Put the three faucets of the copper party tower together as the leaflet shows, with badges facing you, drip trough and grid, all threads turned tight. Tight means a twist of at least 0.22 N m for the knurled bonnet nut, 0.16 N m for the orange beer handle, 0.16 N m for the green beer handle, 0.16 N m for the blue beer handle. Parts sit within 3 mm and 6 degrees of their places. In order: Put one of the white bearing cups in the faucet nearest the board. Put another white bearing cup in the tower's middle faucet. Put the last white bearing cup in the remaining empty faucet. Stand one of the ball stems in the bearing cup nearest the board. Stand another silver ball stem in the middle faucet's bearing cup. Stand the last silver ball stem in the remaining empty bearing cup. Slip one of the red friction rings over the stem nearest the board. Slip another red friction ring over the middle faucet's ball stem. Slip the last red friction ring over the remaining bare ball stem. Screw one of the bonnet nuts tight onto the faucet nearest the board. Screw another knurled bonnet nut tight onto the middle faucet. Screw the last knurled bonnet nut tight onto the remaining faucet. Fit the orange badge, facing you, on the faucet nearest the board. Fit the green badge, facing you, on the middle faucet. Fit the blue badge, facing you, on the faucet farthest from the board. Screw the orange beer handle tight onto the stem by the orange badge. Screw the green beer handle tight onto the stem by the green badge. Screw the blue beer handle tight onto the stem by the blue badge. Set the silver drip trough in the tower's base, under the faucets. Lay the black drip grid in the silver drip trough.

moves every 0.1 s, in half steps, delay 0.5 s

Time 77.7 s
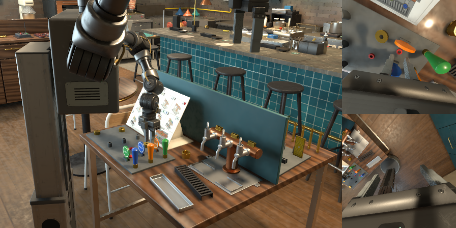C521 R540537452500600500515500401110e487472416 L471691633500600500574500433028e455574673

L500514500
L500530500e513516489
L498544501
L501546502
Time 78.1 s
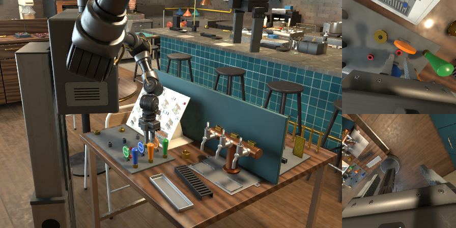C521 R539537452500600500515500401110e487472416 L471692633500600500574500433028e455575673

L499540503
L500528500
L500514500
hold
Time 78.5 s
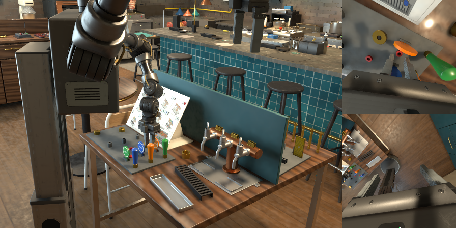C521 R540537452500600500515500401110e487472416 L471695633500600500574500433028e456577672

hold
L499500498500500500487
hold
L500500500
